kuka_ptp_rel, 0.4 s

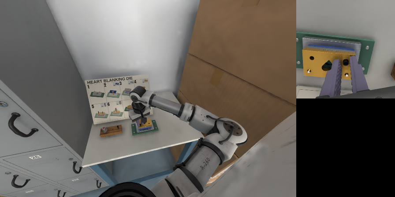R joints 88 92 -83 124 -85 94 -148, 602 -172 70, 1 0 -100, -9 100 0, 16. Torso joints 617. Base. Camera 246 -40 570, 69 -36 -63, -47 -89 0

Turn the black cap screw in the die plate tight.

PTP_REL {A1 -0.04, A2 -1.04, A3 0.26, A4 -0.06, A5 -0.66, A6 0.76, A7 -5.06}
GRIP(0.0)
SET_torso({t1 1.2})
